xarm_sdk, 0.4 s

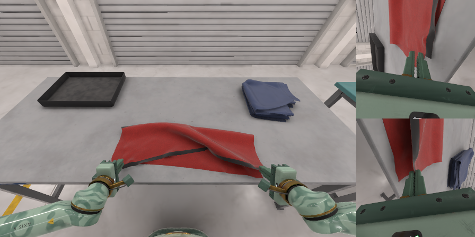R 341 -326 857, 73 1 -68, 68 0 73, 2. L 373 232 847, 81 0 -59, -59 -1 -81, 7. Base. Head 0 49. Camera 139 0 1386, 66 0 -75, 0 -100 0
right.set_servo_cartesian([341.5, -325.7, 856.6, 133.2, -0.4, 90.5])
right.set_gripper_position(15)
left.set_servo_cartesian([372.9, 231.7, 847.1, -125.9, -0.5, -89.9])
left.set_gripper_position(53)
base.move(0.0, 0.0, 0.0)
head.move(-0.1, 48.7)

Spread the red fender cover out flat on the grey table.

right.set_servo_cartesian([332.3, -325.7, 827.5, 127.1, -0.5, 90.5])
right.set_gripper_position(2)
left.set_servo_cartesian([376.6, 221.4, 832.4, -126.0, -0.5, -90.0])
left.set_gripper_position(65)
base.move(0.2, 0.1, 0.0)
head.move(-0.3, 48.7)
